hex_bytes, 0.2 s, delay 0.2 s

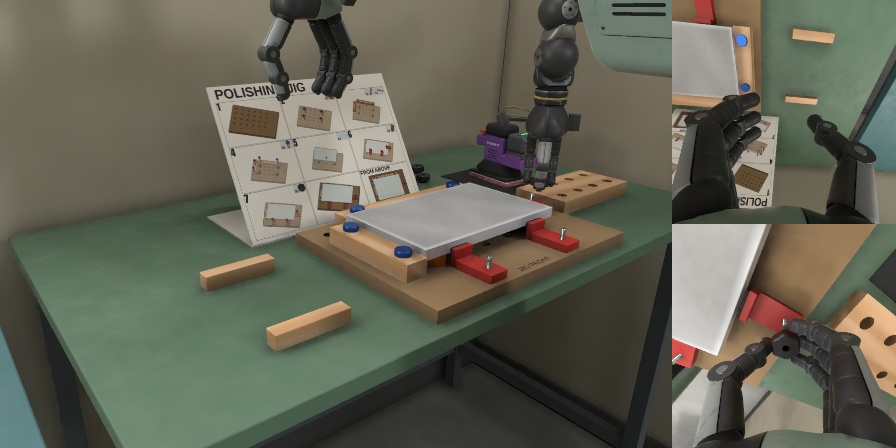R 404 320 1086, 0 100 0, 30 0 95, 25, tips 0 -20 145, 23 14 146, 0 23 148, -23 14 146. L -40 101 785, 0 100 0, -79 0 -61, 54, tips 0 37 145, 23 -35 146, 0 -35 146, -23 -35 146. Base. Camera 405, 0 36 93, 100 0 0

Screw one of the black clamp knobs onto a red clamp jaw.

83D7F6814800800800EA380080080080080F808800800800800800800800800800800800800918800800800800800800800800800800800800800800800
